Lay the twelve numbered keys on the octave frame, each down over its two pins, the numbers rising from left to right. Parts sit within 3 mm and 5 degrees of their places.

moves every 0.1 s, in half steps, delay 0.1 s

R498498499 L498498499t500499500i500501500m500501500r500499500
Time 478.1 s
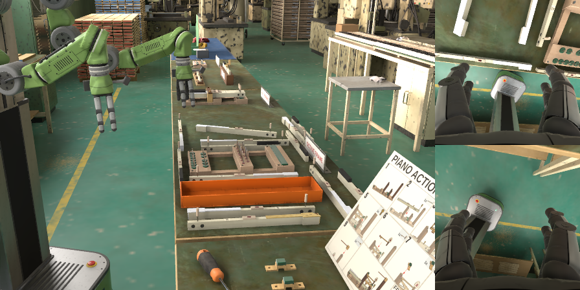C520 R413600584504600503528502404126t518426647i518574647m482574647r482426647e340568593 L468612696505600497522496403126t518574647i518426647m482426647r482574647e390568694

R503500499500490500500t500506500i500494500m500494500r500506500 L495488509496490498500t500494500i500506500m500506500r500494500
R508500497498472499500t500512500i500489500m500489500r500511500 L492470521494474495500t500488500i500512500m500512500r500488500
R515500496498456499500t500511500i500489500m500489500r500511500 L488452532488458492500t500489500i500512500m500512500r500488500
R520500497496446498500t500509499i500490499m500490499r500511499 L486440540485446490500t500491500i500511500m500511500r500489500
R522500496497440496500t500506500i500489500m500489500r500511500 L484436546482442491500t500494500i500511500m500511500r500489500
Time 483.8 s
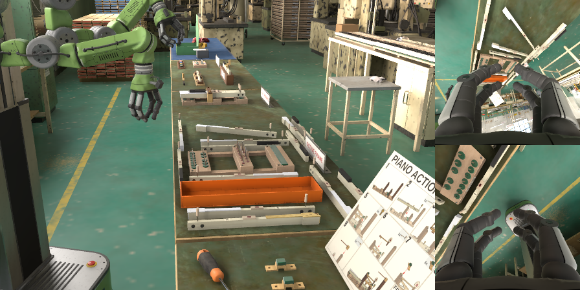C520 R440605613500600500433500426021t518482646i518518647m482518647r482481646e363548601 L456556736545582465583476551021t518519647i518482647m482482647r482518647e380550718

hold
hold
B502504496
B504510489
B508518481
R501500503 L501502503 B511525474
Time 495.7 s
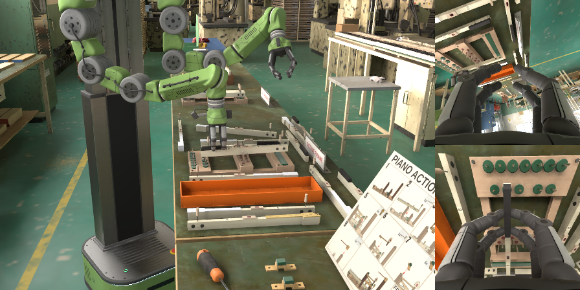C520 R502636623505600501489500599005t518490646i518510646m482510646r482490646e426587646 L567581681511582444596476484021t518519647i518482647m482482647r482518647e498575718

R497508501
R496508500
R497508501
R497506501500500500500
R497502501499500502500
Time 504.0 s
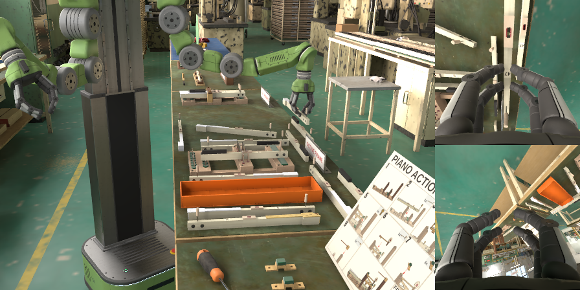C520 R381581543550582472574476563022t518481646i518519646m482519646r482481646e365575621 L592627705500600500599500510006t518510645i518489646m482489646r482510646e516578714

L464466451500470500500
L445472423501454498500
L432490408500444500500
L427498400500440500500
L428498399500438500500
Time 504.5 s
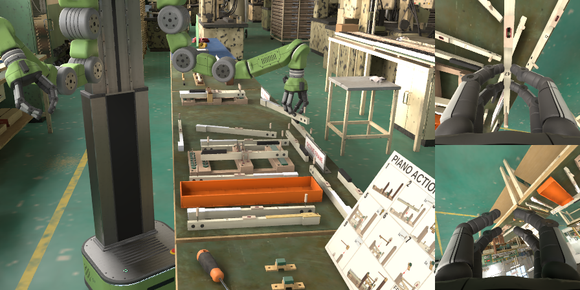C520 R381581543550582472574476563022t518481646i518519646m482519646r482481646e365575621 L580623688501600500589499545006t518511645i518489646m482489646r482510646e509581708

L430498400499438502500
L430500400499438502500
L430500400499438502500
L429500401497440501500
L429498401498440499500
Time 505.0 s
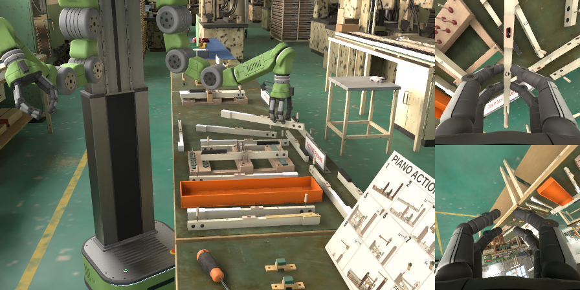C520 R381581543550582472574476563022t518481646i518519646m482519646r482481646e365575621 L562623661501600501551499586006t518511645i518489646m482489646r482510646e499587697

L429498401500440500500
L432496403497440501500
L438500410497444501500
L448508429497456501500
L464514452498468499500
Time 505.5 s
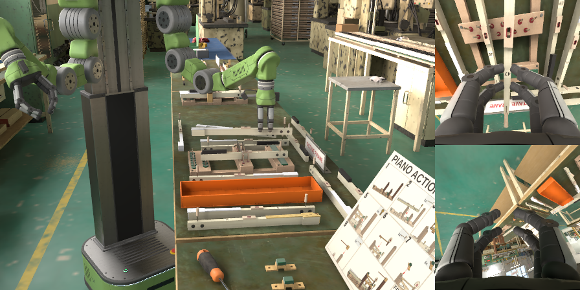C520 R380581543550582472574476563022t518481646i518519646m482519646r482481646e365575621 L543623634502600501498499600006t518511645i518489646m482489646r482510646e491590685

L482510478
L494504495499494502500
hold
hold
hold
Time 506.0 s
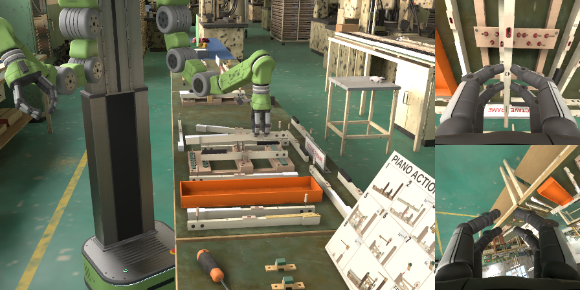C520 R380581543551582472574476563022t518481646i518519646m482519646r482481646e365575621 L541625631502600501490500599006t518511645i518489646m482489646r482510646e491591683

hold
L503498504
Le493468510
L502498505
hold
Le491470509
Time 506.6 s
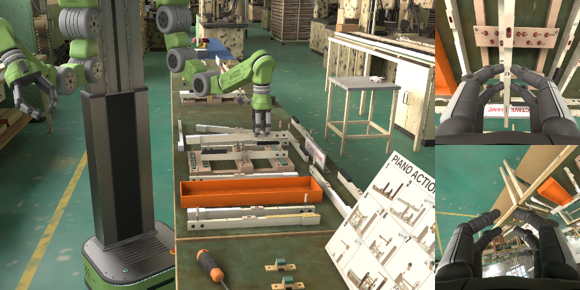C520 R380581543551582472574476563022t518481646i518519646m482519646r482481646e365575621 L541625631502600500490500599006t518511645i518489646m482489646r482510646e491591683

L499498502
L500504500
L498514499
L497522501498500499500
L499522502
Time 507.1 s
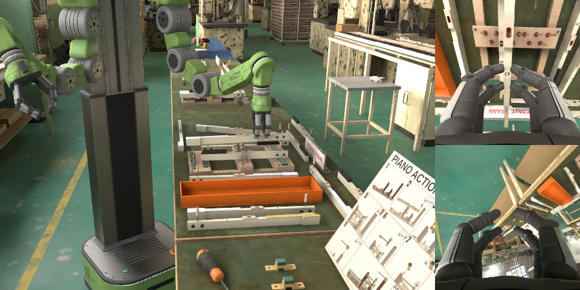C520 R380581543551582472574476563022t518481646i518519646m482519646r482481646e365575621 L541628631502600500490500599006t518511645i518489646m482489646r482510646e490593683

L499516502
hold
Re501502498 Le500492500
hold
hold
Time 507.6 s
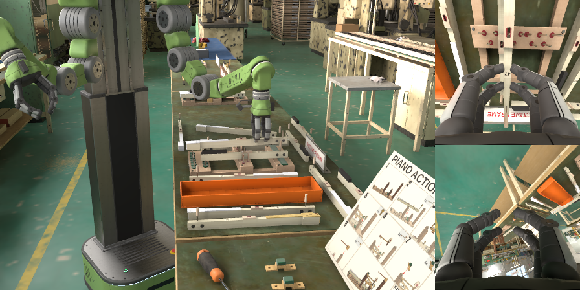C520 R380581543550582472574476563022t518481646i518519646m482519646r482481646e365575621 L541630630502600500490500599006t518511645i518489646m482489646r482510646e490594684

hold
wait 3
L499500502
L499504502
L499508502
L501508503
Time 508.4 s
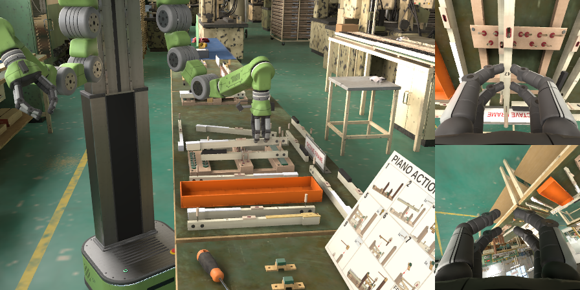C520 R380581543551582472574476563022t518481646i518519646m482519646r482481646e365576621 L541631630502600500490500599006t518511645i518489646m482489646r482510646e490594684

L500508504
L500508504500500500500
L501510503
L499508502
L499508502
